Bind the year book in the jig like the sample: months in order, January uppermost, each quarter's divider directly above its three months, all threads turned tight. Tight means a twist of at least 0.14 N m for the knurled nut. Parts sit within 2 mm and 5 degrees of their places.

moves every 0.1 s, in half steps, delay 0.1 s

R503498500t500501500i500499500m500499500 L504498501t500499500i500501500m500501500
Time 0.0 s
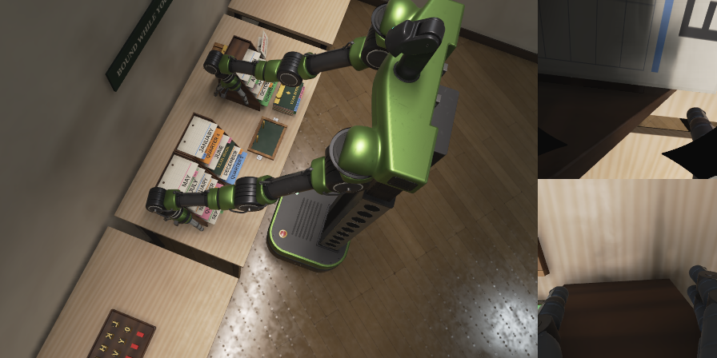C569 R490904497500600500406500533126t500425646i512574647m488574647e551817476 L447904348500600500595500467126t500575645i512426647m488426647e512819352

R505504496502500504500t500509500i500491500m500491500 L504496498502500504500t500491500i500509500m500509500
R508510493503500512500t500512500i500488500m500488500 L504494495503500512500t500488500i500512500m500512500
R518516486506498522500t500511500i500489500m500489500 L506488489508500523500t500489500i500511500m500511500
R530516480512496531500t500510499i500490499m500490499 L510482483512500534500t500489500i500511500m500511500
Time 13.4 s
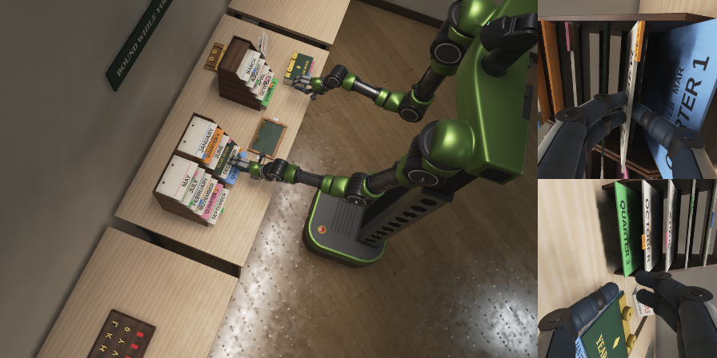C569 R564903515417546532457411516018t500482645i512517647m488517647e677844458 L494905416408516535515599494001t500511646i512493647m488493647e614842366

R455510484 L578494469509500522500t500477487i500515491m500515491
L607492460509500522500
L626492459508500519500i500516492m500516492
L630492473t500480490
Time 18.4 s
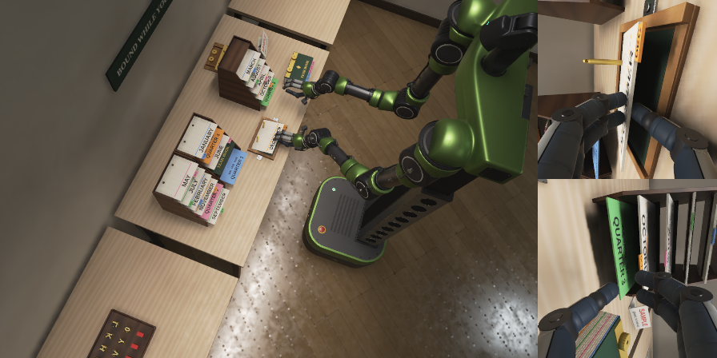C569 R556905513415542532461409515018t500482645i512517647m488517647e672844461 L545920454414540532537592486003t500510645i512491646m488491646e626843372

L527464438t500510500i500493500
L496452412t500508501
L464452398t500503501m500497500
L439460394i500498500
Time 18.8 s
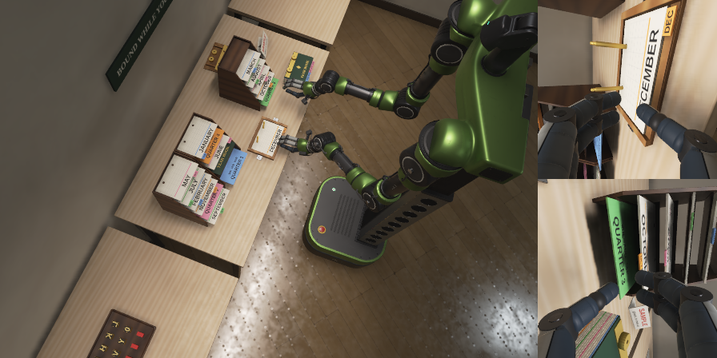C569 R556905513415542532461409515018t500482645i512517647m488517647e672844461 L549915443415543532540590485017t500519645i512484646m488484646e632844362

R501498498 L423466395t500499500m500499500
L417472398t500499500
L415474399499500502500
L415476399
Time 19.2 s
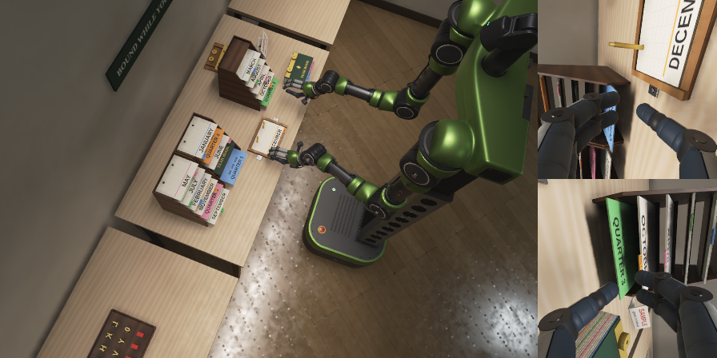C569 R556905513415542532461409515018t500482645i512517647m488517647e672844461 L536909426415543532540590486018t500518645i512483646m488483646e637844355

L414476398
L412476397
L411476399
L413476400
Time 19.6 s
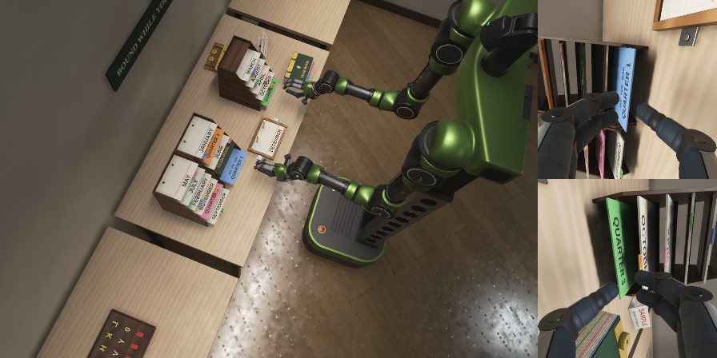C569 R556905513415542532461409515018t500482645i512517647m488517647e672844461 L522906409415543532540591485018t500518645i512483646m488483646e637844356

L413478400
L413476400
L413478400
L413478400
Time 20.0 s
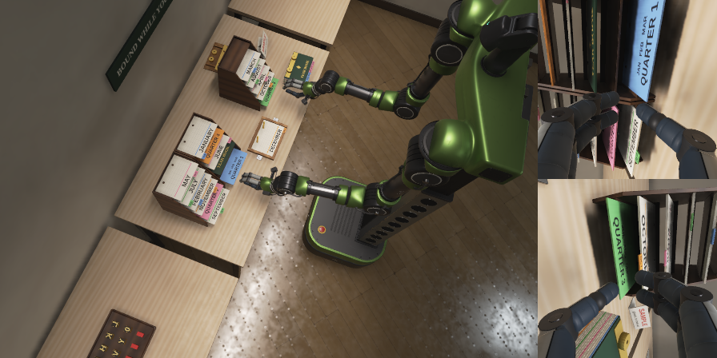C569 R556905513415542532461409515018t500482645i512517647m488517647e672844461 L509903394415542532540591485018t500518645i512483646m488483646e631844358

L413476400500500500500
L409478405
L403482415
L408490439
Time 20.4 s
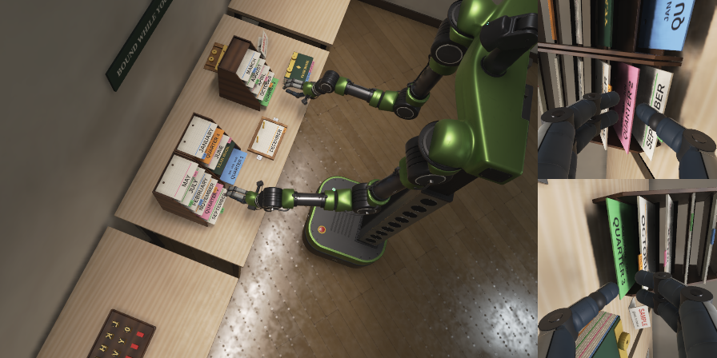C569 R556905513415542532461409515018t500482645i512517647m488517647e672844461 L494899377415542533540591485018t500518645i512483646m488483646e619843358

L420498473
L445502496
L471502506
hold
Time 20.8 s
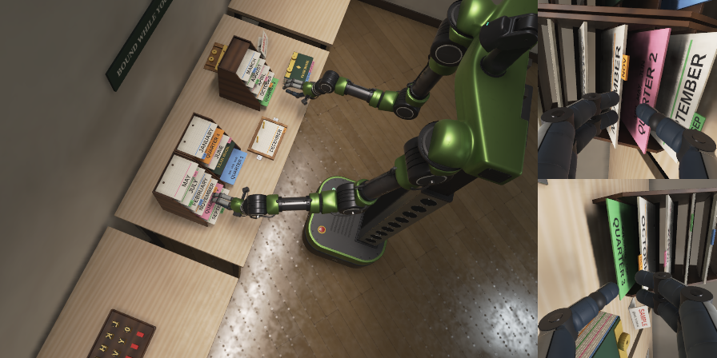C569 R556905512415542532460409515018t500482645i512517647m488517647e672844461 L479899370415542533540591485018t500518645i512483646m488483646e604839356

hold
L502496501
hold
hold
